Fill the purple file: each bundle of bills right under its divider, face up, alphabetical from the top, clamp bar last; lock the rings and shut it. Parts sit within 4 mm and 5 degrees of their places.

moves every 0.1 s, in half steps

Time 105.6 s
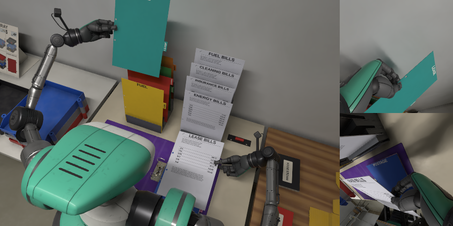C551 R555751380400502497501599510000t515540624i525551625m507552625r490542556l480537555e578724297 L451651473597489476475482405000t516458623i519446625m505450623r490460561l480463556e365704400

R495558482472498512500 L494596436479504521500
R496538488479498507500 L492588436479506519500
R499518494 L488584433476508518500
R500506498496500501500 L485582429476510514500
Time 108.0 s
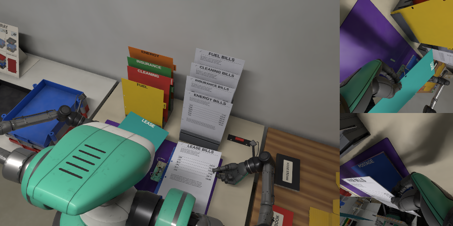C551 R554760378400495496495600494000t515540624i525550625m507552625r490542556l480537555e577728300 L444739410588497453480407469000t516458623i519446625m505450623r490460561l480463556e340687368

R483504507491502495500 L528500488502498498500
R477508508489502494500 L548498481505494495500
R479512507491502493500 L563500474507494495500
R484516504493502495500 L576500468509492495500
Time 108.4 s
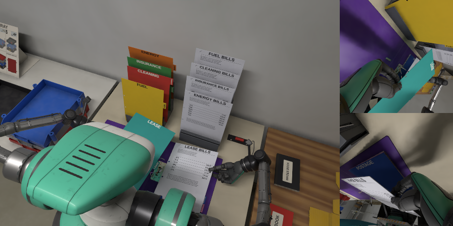C551 R550762379400499498499599488000t515540624i525550625m507552625r490542556l480537555e576728300 L452740407589496455479409465000t516458623i519446625m505450623r490460561l480463556e340690370

R492518503 L582500465509492495500
R496518501 L584500465511492492500
R500518500500500498500 L584500467511492492500
R500518500497500496500 L584500467509490493500
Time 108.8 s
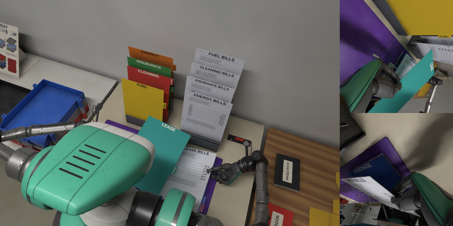C551 R549765379400501498501599486000t515540624i525550625m507552625r490542556l480537555e576729301 L469740400591495460476413457000t516458623i519446625m505450623r490460561l480463556e343701376

R498520500497500494500 L582500465509490493500
R498514500 L582498465509492495500
L582500465509492495500
L574500471509492495500
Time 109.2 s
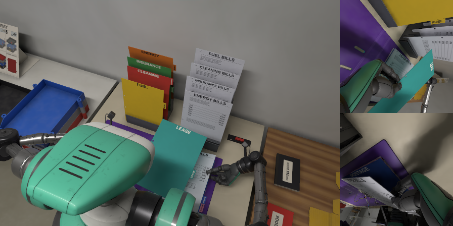C551 R549768380400503498504599485000t515540624i525550625m507552625r490542556l480537555e575730301 L486740393593493464475417451000t516458623i519446625m505450623r490460561l480463556e352717383

L565500476509492495500e555582514
L548500483507492495500e546562507
L532500487e533544501
L517500493e518526499
